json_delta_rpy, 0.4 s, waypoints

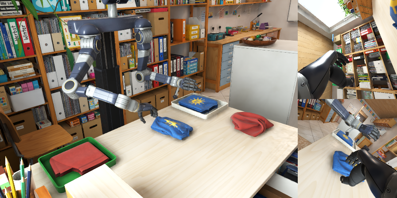R 464 -100 101, 2 31 -95, 4 95 31, 50, tips 15 14 125, 21 79 126, 4 79 125, -13 80 122, -28 81 109. L 596 185 233, 98 21 -7, -22 89 -40, 50, tips 15 -14 124, 21 -79 125, 4 -79 126, -13 -80 122, -28 -82 110. Base. Camera 1369 -881 717, -69 61 -38, 67 74 -5

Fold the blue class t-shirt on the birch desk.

{"right": {"position": {"x": 0.0, "y": 0.1, "z": -0.2}, "rotation": {"roll": -0.1, "pitch": 0.1, "yaw": 0.0}, "grip": 0.53, "thumb": {"thumb_x": 0.1, "thumb_y": -0.3, "thumb_z": 0.0}, "index": {"index_x": 0.0, "index_y": 0.2, "index_z": 0.0}, "middle": {"middle_x": 0.0, "middle_y": 0.1, "middle_z": 0.0}, "ring": {"ring_x": 0.0, "ring_y": 0.2, "ring_z": 0.0}, "little": {"little_x": 0.1, "little_y": 0.2, "little_z": 0.0}}, "left": {"position": {"x": -12.5, "y": 67.8, "z": -14.2}, "rotation": {"roll": -12.4, "pitch": 12.1, "yaw": 20.2}, "grip": 0.53, "thumb": {"thumb_x": 0.2, "thumb_y": 0.8, "thumb_z": 0.8}, "index": {"index_x": 0.3, "index_y": -0.7, "index_z": 0.3}, "middle": {"middle_x": -0.1, "middle_y": -0.5, "middle_z": 0.0}, "little": {"little_x": 0.1, "little_y": 0.0, "little_z": 0.0}}, "base": {"forward": 0.1, "left": 0.0, "turn_left": 0.0}}
